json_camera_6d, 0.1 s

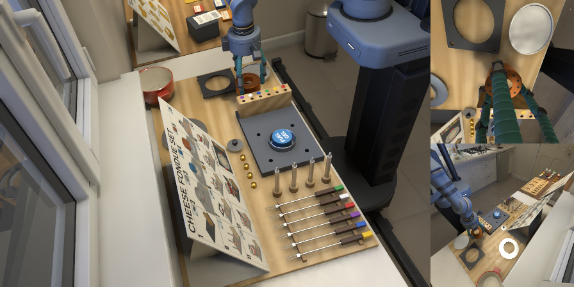R 110 -207 1232, 13 68 73, 43 -70 57, 85. Base. Camera 1662, -13 -67 -73
{"arm": {"position": [0.110, -0.207, 1.232], "rotation": [-0.894, -0.241, 0.379, 0.431, -0.697, 0.574], "gripper": 0.085}, "base": [0.000, 0.000, 0.000]}

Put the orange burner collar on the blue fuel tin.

{"arm": {"position": [0.106, -0.234, 1.196], "rotation": [-0.895, -0.236, 0.379, 0.426, -0.702, 0.570], "gripper": 0.076}, "base": [0.000, 0.000, 0.000]}
